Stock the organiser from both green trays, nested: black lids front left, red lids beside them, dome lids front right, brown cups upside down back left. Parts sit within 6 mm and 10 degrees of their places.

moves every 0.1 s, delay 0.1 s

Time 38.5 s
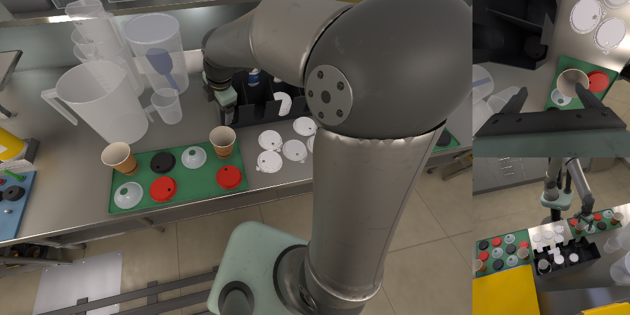C561 R485625364493599515554517418098e525527282 E520560

R452513480498484499500
R453513480499484499500
R453513480499483499500
R453512480498483499500
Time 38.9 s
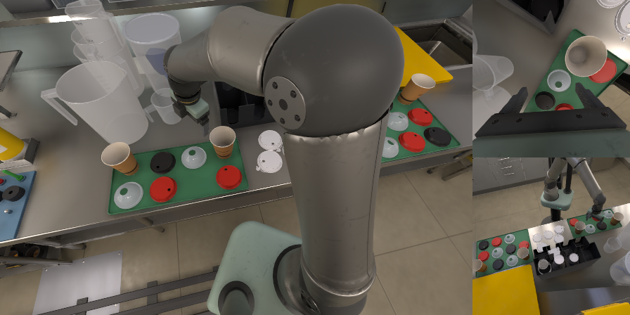C561 R464630355492599510574512433098e518530285 E520560

R453514480498484499500
R454516481498484499500
R458523483499485499500
R465533486499488499500
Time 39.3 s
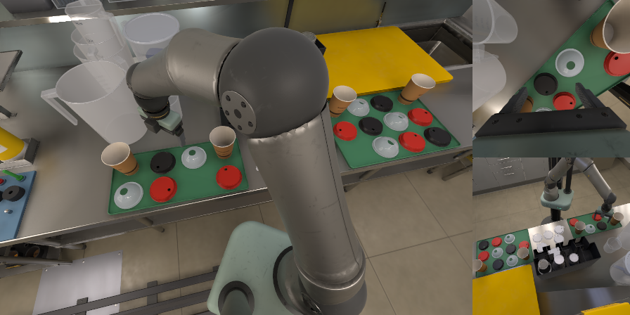C561 R443637346492600505588509454098e507536290 E520560

R476537490499491499500
R489534495
R496523498500499501500
R499510499
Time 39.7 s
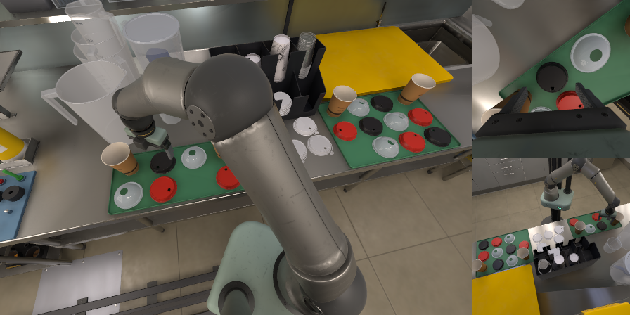C561 R432651342493600502594507466098e498545294 E520560

hold
hold
hold
R501509500500502500500
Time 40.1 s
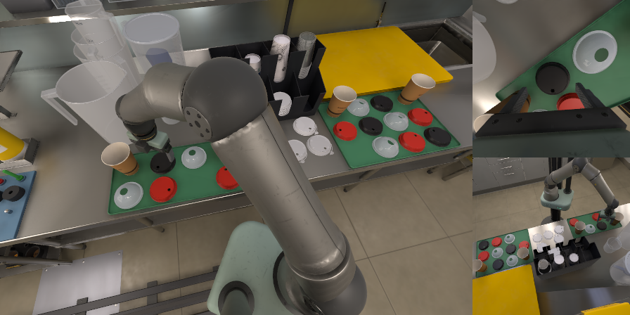C561 R432654342493600503594508467098e497546295 E520560

R501519499500503500500
R501523499500503500500
R501521499
R500518500
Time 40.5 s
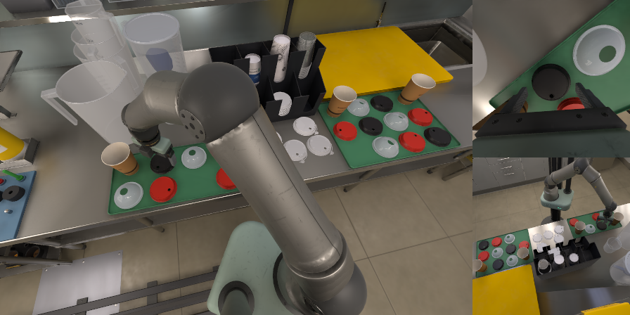C561 R433662342493600503593508463098e495548296 E520560

R500516500
R500509500
hold
hold
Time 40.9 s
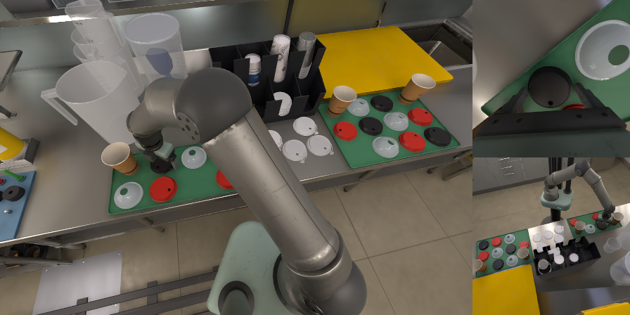C561 R433667341493600503593508463098e493551298 E520560

R500500500500500500486
hold
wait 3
R500499500500500500494
R500496500
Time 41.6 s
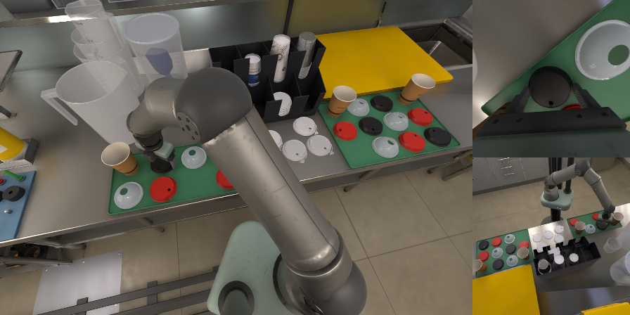C561 R433667341492600503593508463088e493551298 E520560

R500486500
R499475500
R500461500
R502452501500501500500
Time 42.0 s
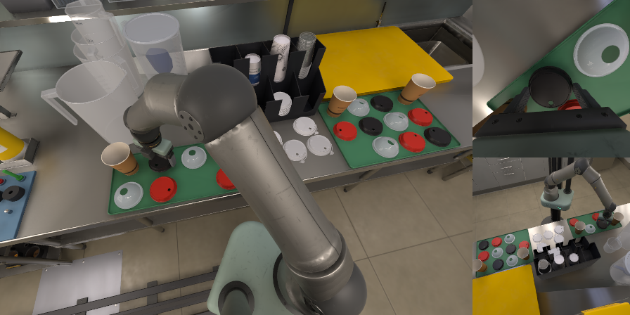C561 R432661341492600503593508463088e495548296 E520560

R508450505500504500500
R515455511501507500500
R525464518502511501500
R534474523503514502500
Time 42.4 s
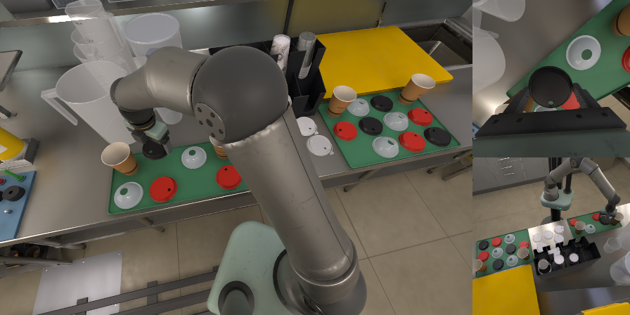C561 R436640344492600504590509458088e502539290 E520560

R539484527503516503500
R540490529503517503500
R541493529503518503500
R541494528504518503500
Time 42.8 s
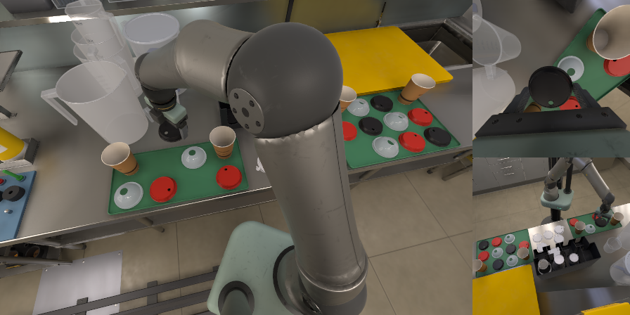C561 R452632355490599511577515438088e512533288 E520560

R541493529504518502500
R541493529504518502500
R541494529503518503500
R542493528503518503500
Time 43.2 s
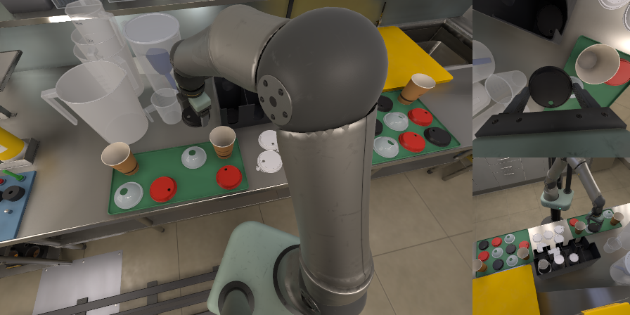C561 R471629367490598520557522420088e518531287 E520560

R541493529504518503500
R541493528504517502500
R538494528503516502500
R531496527503514502500
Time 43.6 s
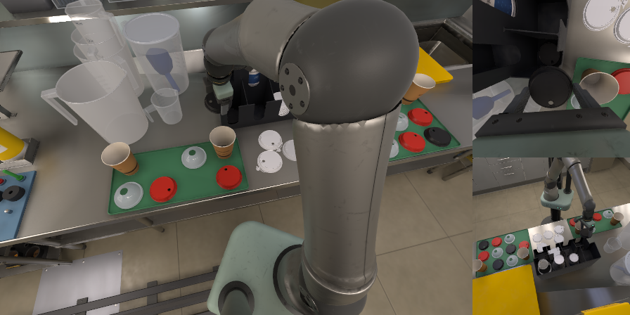C561 R489626380492596527532528409088e523530288 E520560

R518500527502509501500
R505503524501504501500
R501503515
R500501505
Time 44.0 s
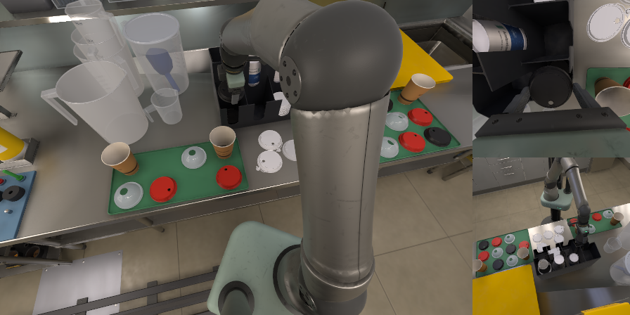C561 R498626391494595530518531407088e523533293 E520560

hold
hold
R499506502496500499500
R499512504492500498500
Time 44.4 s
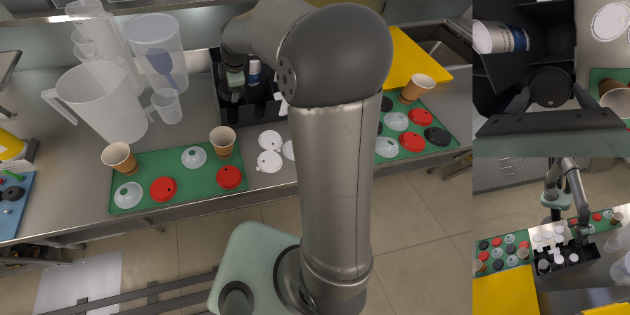C561 R498626392494595531518531407088e523533294 E520560

R499522505492500498500
R499529502495500499500
R499535500
R500539499
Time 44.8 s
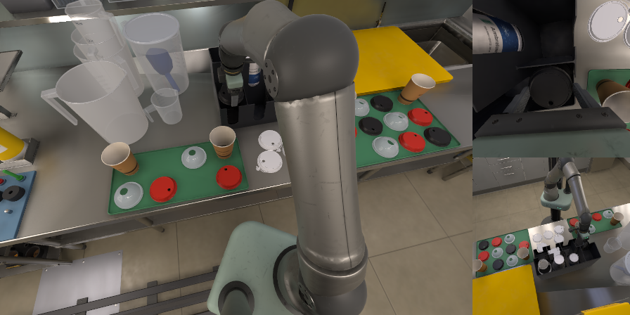C561 R498635394496598521518521404088e521539302 E520560

R500537499
R500533499
R500527499
R500521500
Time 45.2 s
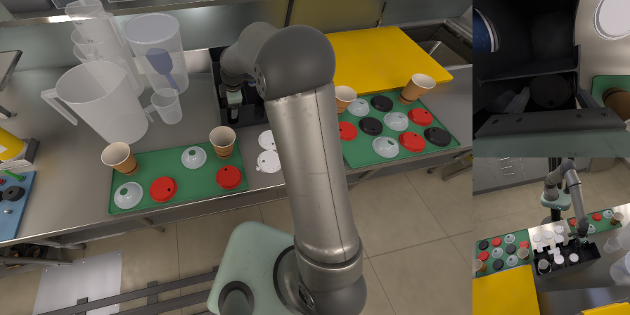C561 R498651393496598520518521404088e519545308 E520560

R500511500
hold
R500500500
hold
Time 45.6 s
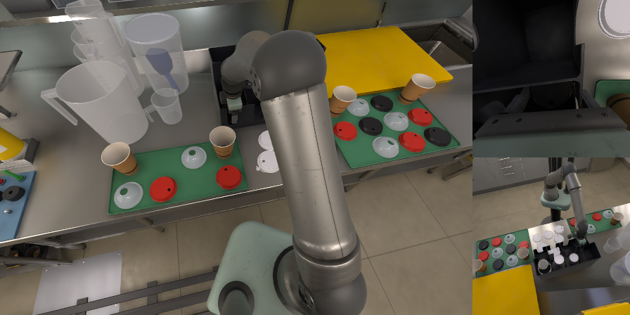C561 R498656393496598521518521404088e518547310 E520560

R500500500
hold
R500500500500500500510
hold
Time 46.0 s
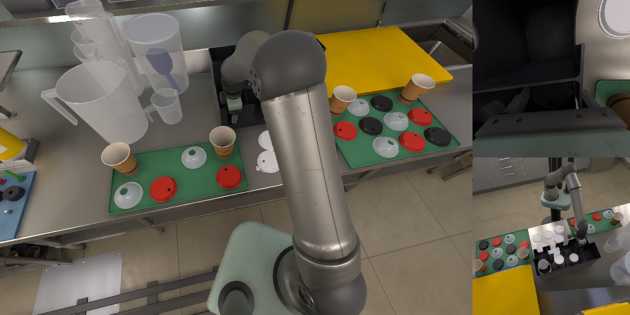C561 R498656393496598521518521404092e518547310 E520560

hold
hold
R501491498
R501477495
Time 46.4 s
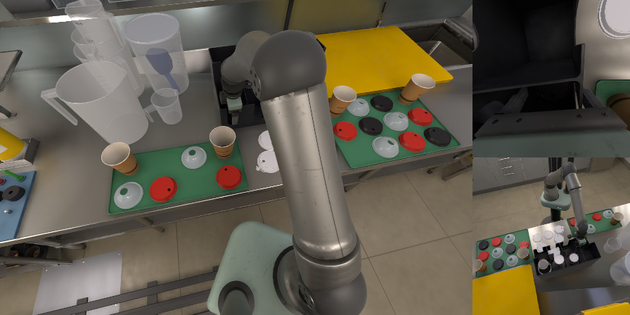C561 R498656393496598520518521404098e518547310 E520560

R502462492
R502453490
R503450484
R505453477499499500500
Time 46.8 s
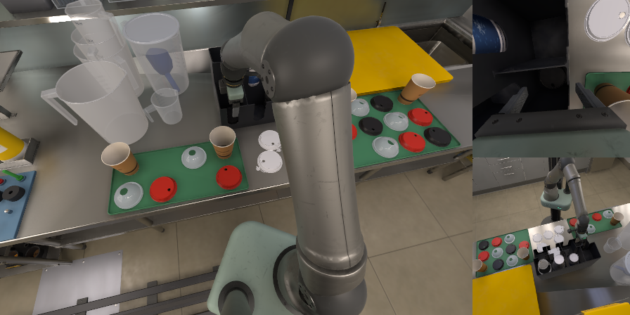C561 R498639389496598521518521404098e520539302 E520560

R511461471499497500500
R520472465499495499500
R532483467498493499500
R544493479498493499500
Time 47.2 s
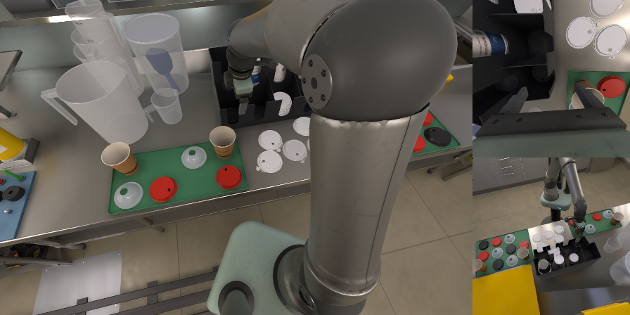C561 R505623376496598520524520405098e527528287 E520560

R552501492498494499500
R553505500498494499500
R554507504498494499500
R554507505499494499500
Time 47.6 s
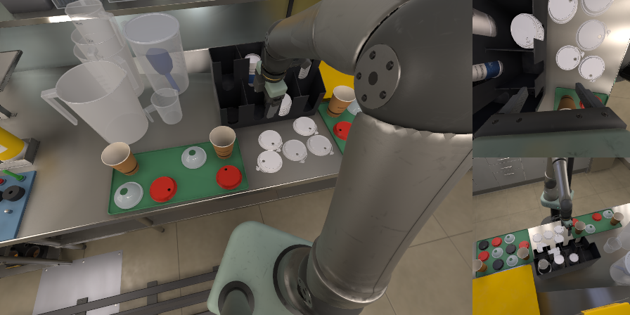C561 R527624372495598517534517407098e536525282 E520560

R554507505499494499500
R553507505499495499500
R554507506499495499500
R554507505499494500500
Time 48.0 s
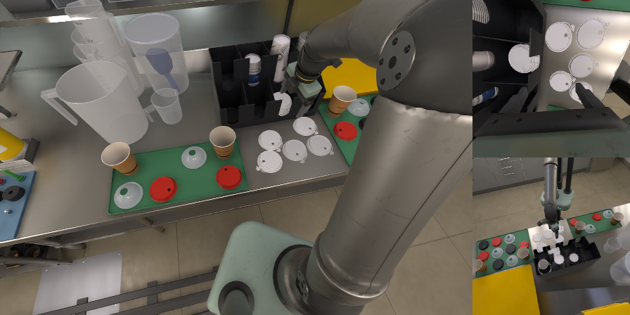C561 R551627374495599515542516410098e543526285 E520560

R554508505498494499500
R553507505499495499500
R553507505499495499500
R554507505499494499500
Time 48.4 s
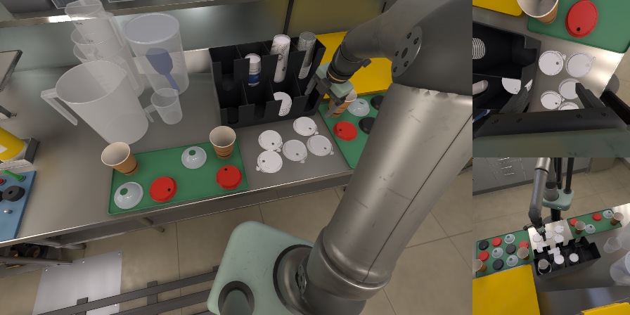C561 R575630376494599512550514414098e551529292 E520560

R553507505499494499500
R553507505499495499500
R554507505499495499500
R554508505499494499500
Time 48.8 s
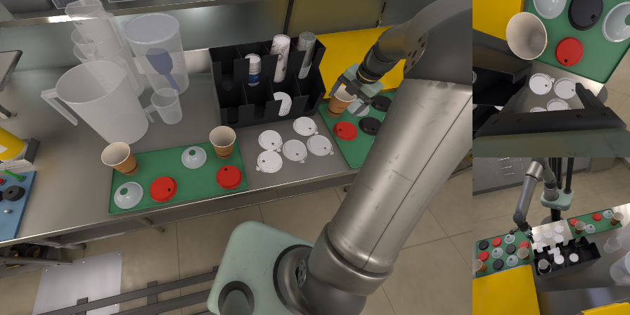C561 R598633378494599510557511419098e562535299 E520560

R554507505499494499500
R553507505499495499500
R553508505499495499500
R553509505499494499500
